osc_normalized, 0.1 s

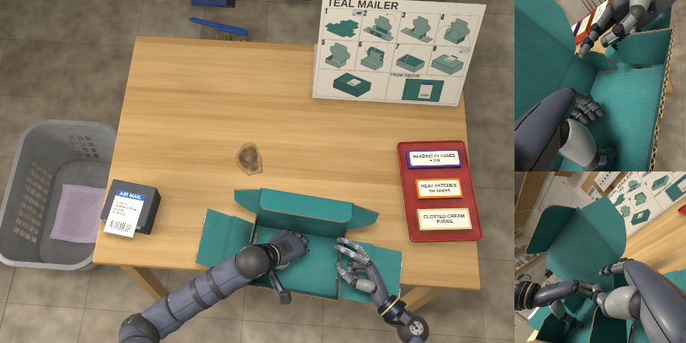R 399 -155 815, 14 99 -10, 98 -12 13, 38, tips 27 62 114, 24 105 125, 8 125 120, -10 41 66, -22 39 59. L 437 -44 758, 3 1 -100, -61 79 -1, 52, tips 14 -12 124, 21 -79 126, 4 -81 125, -12 -82 121, -28 -84 109. Base. Camera 95 11 2124, 39 3 -92, 5 -100 -1

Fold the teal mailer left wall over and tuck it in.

[-0.010, 0.000, 0.016, 0.007, 0.051, 0.004, 0.20, 0.000, 0.000, 0.000, 0.000, 0.000, 0.000, 0.000, 0.000, 0.000, 0.000, 0.000, 0.000, 0.000, 0.000, 0.000, 0.000, 0.000, 0.000, 0.000, 0.000, 0.000, -0.10, 0.000, 0.000, 0.000, 0.000, 0.000, 0.000, 0.000, 0.000, 0.000, 0.000, 0.000, 0.000, 0.000, 0.000, 0.000, 0.000, 0.000, 0.000]
